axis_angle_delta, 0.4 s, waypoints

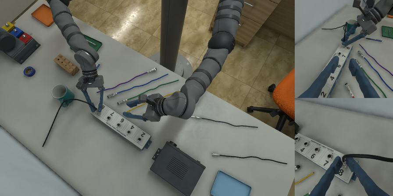R 681 -284 85, 68 13 -72, 20 -98 1, 13. L 683 -110 173, 2 -80 -60, -99 8 -14, 30. Camera 869 40 897, -32 -11 -94, -18 98 -5

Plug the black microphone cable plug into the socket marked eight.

right position: 0.0 0.0 -0.7; rotation: -0.78 0.49 -0.39 0.1; gripper: 0.0
left position: 0.0 0.0 0.0
